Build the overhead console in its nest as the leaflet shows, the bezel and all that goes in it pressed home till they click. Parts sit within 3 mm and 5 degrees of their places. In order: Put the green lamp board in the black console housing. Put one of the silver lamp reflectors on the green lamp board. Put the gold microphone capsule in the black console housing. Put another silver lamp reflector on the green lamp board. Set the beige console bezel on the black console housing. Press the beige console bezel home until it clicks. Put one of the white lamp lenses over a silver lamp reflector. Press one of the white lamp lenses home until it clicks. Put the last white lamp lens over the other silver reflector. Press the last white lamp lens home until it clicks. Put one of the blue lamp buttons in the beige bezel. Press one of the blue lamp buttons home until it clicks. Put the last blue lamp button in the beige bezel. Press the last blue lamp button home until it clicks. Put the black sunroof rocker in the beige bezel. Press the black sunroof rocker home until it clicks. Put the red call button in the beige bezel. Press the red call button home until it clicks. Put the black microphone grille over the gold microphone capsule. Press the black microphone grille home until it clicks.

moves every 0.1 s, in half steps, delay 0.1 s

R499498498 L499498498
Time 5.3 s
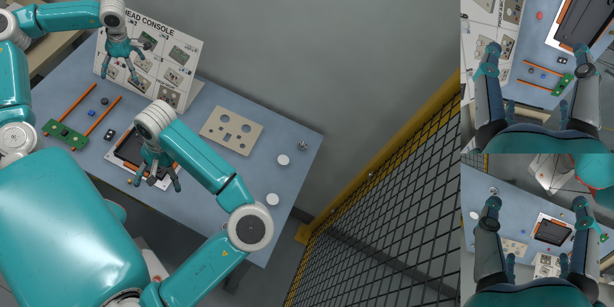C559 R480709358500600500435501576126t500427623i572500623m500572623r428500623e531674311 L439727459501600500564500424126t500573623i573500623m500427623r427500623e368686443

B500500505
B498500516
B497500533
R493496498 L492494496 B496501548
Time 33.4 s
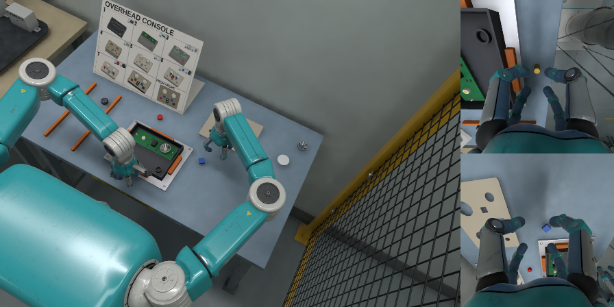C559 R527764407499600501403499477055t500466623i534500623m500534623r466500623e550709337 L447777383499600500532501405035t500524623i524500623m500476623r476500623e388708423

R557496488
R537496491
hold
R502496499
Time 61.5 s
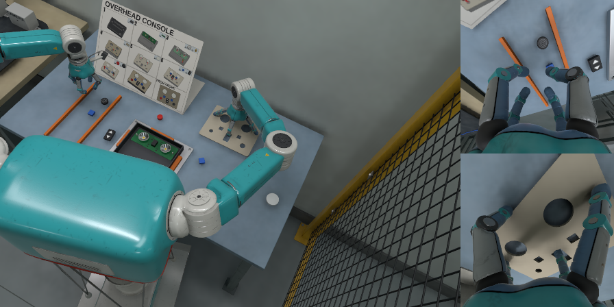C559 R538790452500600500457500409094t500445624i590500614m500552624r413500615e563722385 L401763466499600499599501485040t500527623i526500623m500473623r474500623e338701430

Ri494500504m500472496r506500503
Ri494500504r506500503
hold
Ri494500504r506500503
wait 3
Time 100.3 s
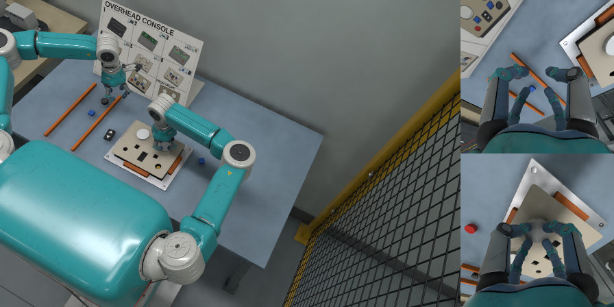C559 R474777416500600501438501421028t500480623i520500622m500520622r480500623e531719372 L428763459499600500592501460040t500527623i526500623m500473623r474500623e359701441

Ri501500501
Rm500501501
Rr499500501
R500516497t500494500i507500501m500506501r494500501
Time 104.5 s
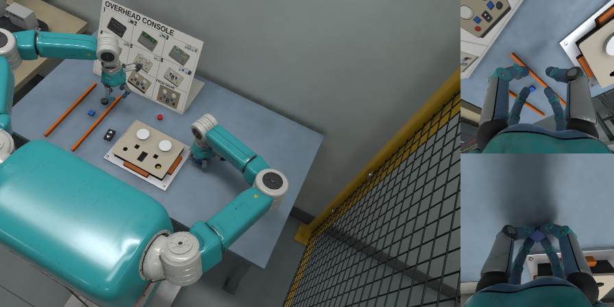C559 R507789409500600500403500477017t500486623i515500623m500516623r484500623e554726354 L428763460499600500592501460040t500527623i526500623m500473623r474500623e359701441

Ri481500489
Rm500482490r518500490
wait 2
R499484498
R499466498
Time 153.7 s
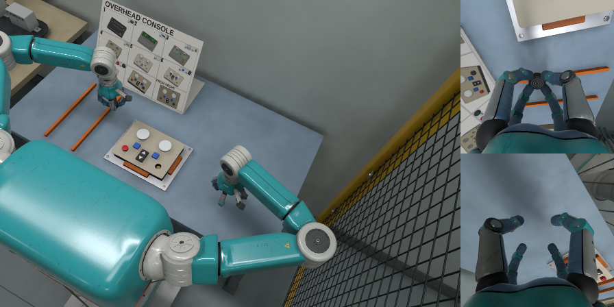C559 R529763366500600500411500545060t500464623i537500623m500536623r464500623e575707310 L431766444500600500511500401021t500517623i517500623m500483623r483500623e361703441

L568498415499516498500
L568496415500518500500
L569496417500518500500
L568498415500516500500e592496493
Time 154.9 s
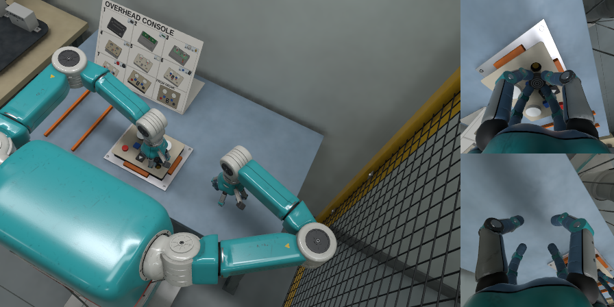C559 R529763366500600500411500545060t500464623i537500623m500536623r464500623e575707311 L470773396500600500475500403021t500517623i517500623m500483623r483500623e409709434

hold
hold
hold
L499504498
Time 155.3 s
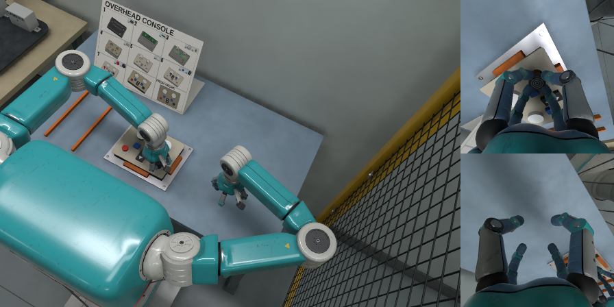C559 R529763366500600500411500545060t500464623i537500623m500536623r464500623e575707310 L470775396500600500473500404021t500517623i517500623m500483623r483500623e409709434

L500512497502500499500
L500512497
L499508498
L498508501
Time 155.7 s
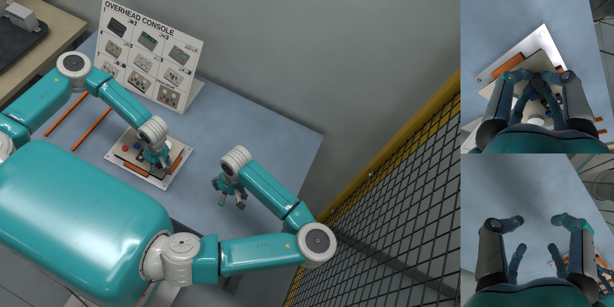C559 R529763366500600500411500545060t500464623i537500623m500536623r464500623e575707310 L470777396500600500473501404021t500517623i517500623m500483623r483500623e410711434

L500508500
L499504498
Lt500488494i481501489r518501490
Li481501489r518501490
Li481501489r518501490
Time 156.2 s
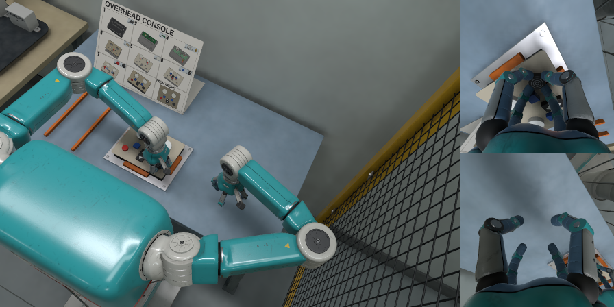C559 R529763366500600500411500545060t500464623i537500623m500536623r464500623e575707310 L470779396501600500473501404021t500517623i517500623m500483623r483500623e409712434

Lt500491496i485501493m500515493r514501493
Lt500497499i495500498m500505498r505500498
Lt500501500i501500500m500499500r499500500
Lt500502500i502500500m500498500r498500500
Lt500503500i503500500m500497500r497500500
Lt500504500i503500500m500497500r497500500
Li503500500r497500500
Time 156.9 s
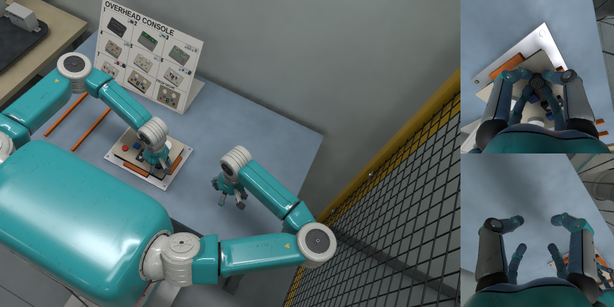C559 R529763366500600500411500545060t500464623i537500623m500536623r464500623e575707310 L470779396500600500473501404027t500520623i520500623m500480623r480500623e409712434

Lm500497500
Li502500500m500498500
hold
hold
L500482497
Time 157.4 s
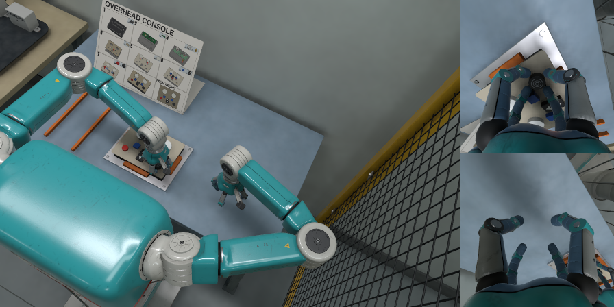C559 R529763366500600500411500545060t500464623i537500623m500536623r464500623e575707310 L470779396500600500473501404033t500523623i523500623m500477623r477500623e409712434

L500470497498500501500t500496500i496500500m500505500r504500500
L500478500t500489500i489500500m500512500r511500500
Lt500496499i494500498m500506498r505500498
Lt500498500i498500500m500503500r502500500
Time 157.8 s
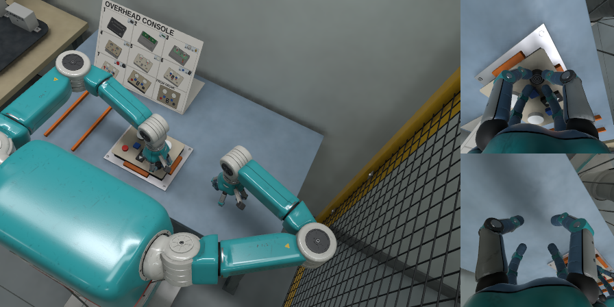C559 R529763366500600500411500545060t500464623i537500623m500536623r464500623e575707310 L470775396500600500473500404018t500516623i516500623m500484623r484500623e409710434

Lt500499500i498500500m500502500r501500500
L499496498t500493498i492500497m500509497r508500497
Lt500498500i498500500m500503500r502500500
Li499500500m500501500
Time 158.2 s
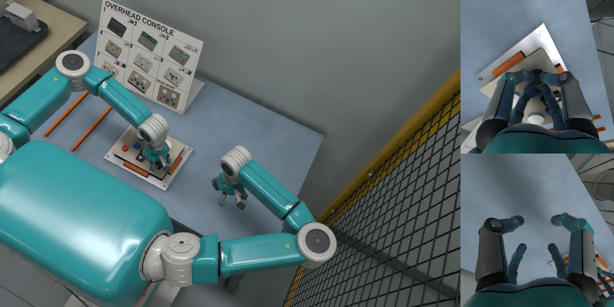C559 R529763366500600500411500545060t500464623i537500623m500536623r464500623e575707310 L470775396500600500473500404010t500512622i512500621m500489622r488500621e409710434

Lt500496498i494500497m500506497r506500497
Lt500498501i499500501m500500501r501500501
Lt500498499i497500499m500504498r503500499
Lt500494497i492500496m500509495r508500496
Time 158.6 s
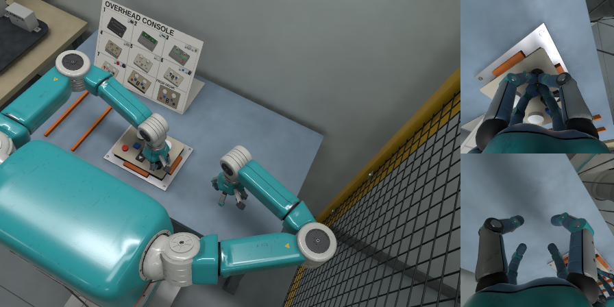C559 R529763366500600500411500545060t500464623i537500623m500536623r464500623e575707310 L470775396500600500473500404007t500511622i511500622m500490622r489500622e409710434

Lt500499500i500500501m500501500r500500501
Lt500496499i495500498m500505498r505500498
hold
Lt500503502i503500502m500496502r497500502
Lt500504502
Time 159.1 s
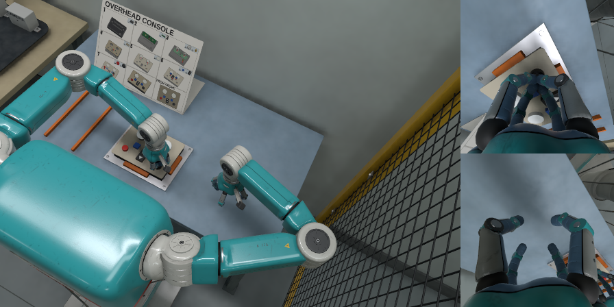C559 R529763366500600500411500545060t500464623i537500623m500536623r464500623e575707310 L470775396500600500473500404002t500509622i509500621m500493621r491500621e409710434

Lr497500502
L500504500
L500510500
L499514498
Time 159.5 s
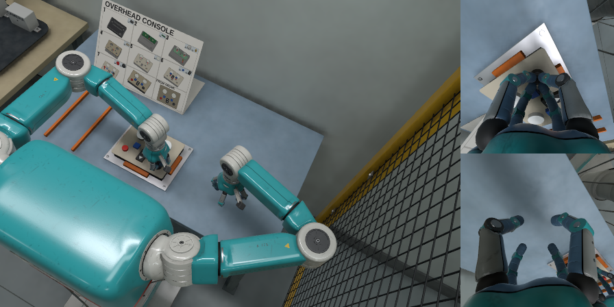C559 R529763366500600500411500545060t500464623i537500623m500536623r464500623e575707310 L470776396500600500473500404009t500512623i511500623m500489623r488500623e409710434

L499516498
L499516498
L499516498
hold
Li501500501m500499501
L499512498t500506501i506500501m500494501r494500501
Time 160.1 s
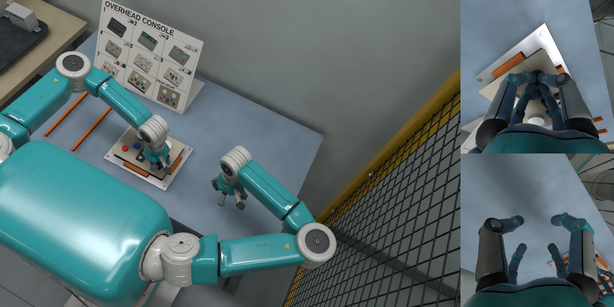C559 R529763366500600500411500545060t500464623i537500623m500536623r464500623e575707310 L470776396500600500473500404009t500511623i511500623m500489623r488500623e409711434

L499500498t500516501i517500501m500484501r484500501
L499484498t500528500i528500500m500472500r473500500
L501468502t500524499i530500499m500469499r469500499
L506458508t500512499i515500499m500484499r484500499
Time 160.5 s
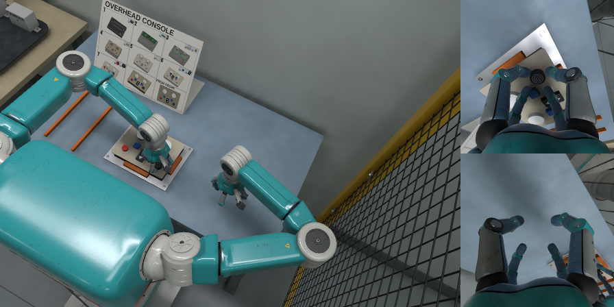C559 R529763366500600500411500545060t500464623i537500623m500536623r464500623e575707310 L470773396500600500473500404055t500535623i533500623m500467623r467500623e409709434

L516454520t500502500i504500500m500496500r496500500
L526452533
L534458542i498500501m500503501
L537468547t500499500
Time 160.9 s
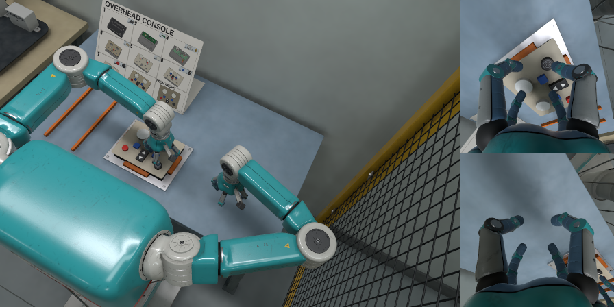C559 R529763366500600500411500545060t500464623i537500623m500536623r464500623e575707310 L476764403500600500473500404062t500537623i538500623m500462623r462500623e410704434

L540474547i499500500m500501500r501500500
L541478549
L540480550
L540480550
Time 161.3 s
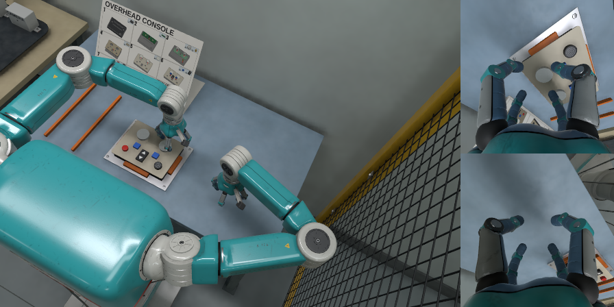C559 R529763366500600500411500545060t500464623i537500623m500536623r464500623e575707310 L485760414500600499473499404060t500537623i537500623m500463623r463500623e414703431

L536480545
L530482538
L524486530
L516490520
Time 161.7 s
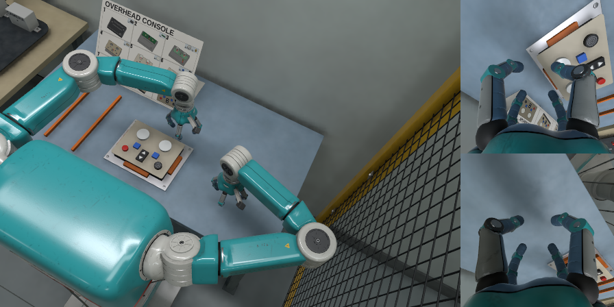C559 R529763366500600500411500545060t500464623i537500623m500536623r464500623e575707310 L492757423500600499473499404060t500537623i537500623m500463623r463500623e419702427

L509492511
hold
hold
hold
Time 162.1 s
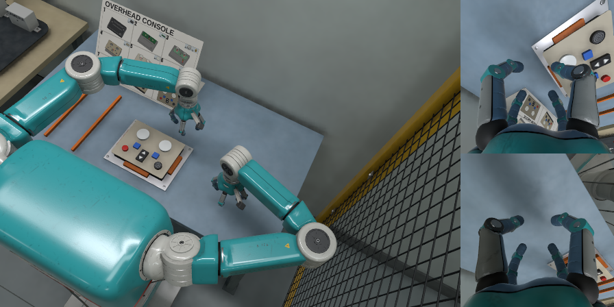C559 R529763366500600500411500545060t500464623i537500623m500536623r464500623e575707310 L493756425500600500473500404060t500537623i537500623m500463623r463500623e421702427

hold
hold
hold
hold
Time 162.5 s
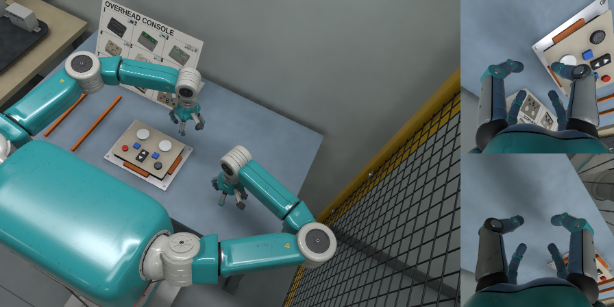C559 R529763366500600500411500545060t500464623i537500623m500536623r464500623e575707310 L493756425500600500473500404060t500537623i537500623m500463623r463500623e420702427

hold
hold
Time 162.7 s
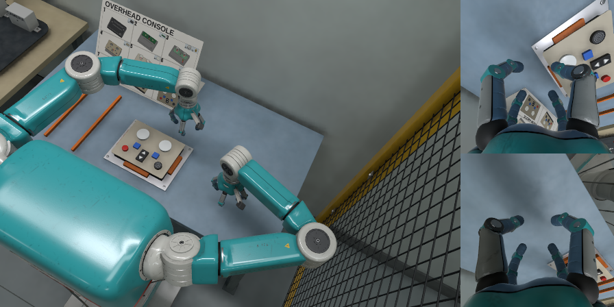C559 R529763366500600500411500545060t500464623i537500623m500536623r464500623e575707310 L493756425500600500473500404060t500537623i537500623m500463623r463500623e420702427

hold
hold
L500498497
done
